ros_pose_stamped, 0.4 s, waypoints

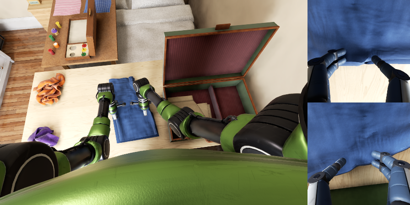R 424 9 47, 7 0 -100, 100 0 7, 58, tips 0 -38 146, 12 37 147, -12 37 147. L 425 203 47, 7 0 -100, -100 0 -7, 59, tips 0 39 145, 12 -37 147, -12 -37 147. Base. Head -8 69. Camera 89 -7 1006, 36 -5 -93, -14 -99 0
right_pose: {position: {x: 0.4243, y: 0.0089, z: 0.0468}, orientation: {x: 0.706, y: 0.708, z: 0.027, w: 0.025}}
right_gripper: {position: 0.0584}
right_thumb: {thumb_x: 0.0000, thumb_y: -0.0383, thumb_z: 0.1456}
right_index: {index_x: 0.0115, index_y: 0.0372, index_z: 0.1466}
right_middle: {middle_x: -0.0115, middle_y: 0.0372, middle_z: 0.1467}
left_pose: {position: {x: 0.4247, y: 0.2035, z: 0.0468}, orientation: {x: -0.707, y: 0.706, z: -0.024, w: 0.027}}
left_gripper: {position: 0.0586}
left_thumb: {thumb_x: 0.0000, thumb_y: 0.0385, thumb_z: 0.1454}
left_index: {index_x: 0.0115, index_y: -0.0372, index_z: 0.1468}
left_middle: {middle_x: -0.0115, middle_y: -0.0372, middle_z: 0.1470}
base: {forward: 0.0000, left: 0.0000, turn_left: 0.000}
head: {pan: -0.138, tilt: 1.201}

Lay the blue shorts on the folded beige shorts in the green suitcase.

right_pose: {position: {x: 0.4257, y: 0.0101, z: 0.0224}, orientation: {x: 0.706, y: 0.708, z: 0.010, w: 0.008}}
right_gripper: {position: 0.0587}
right_thumb: {thumb_x: 0.0000, thumb_y: -0.0381, thumb_z: 0.1457}
right_index: {index_x: 0.0115, index_y: 0.0368, index_z: 0.1467}
left_pose: {position: {x: 0.4255, y: 0.2025, z: 0.0227}, orientation: {x: -0.710, y: 0.704, z: -0.009, w: 0.010}}
left_gripper: {position: 0.0588}
left_thumb: {thumb_x: 0.0000, thumb_y: 0.0380, thumb_z: 0.1454}
left_index: {index_x: 0.0115, index_y: -0.0370, index_z: 0.1468}
left_middle: {middle_x: -0.0115, middle_y: -0.0370, middle_z: 0.1471}
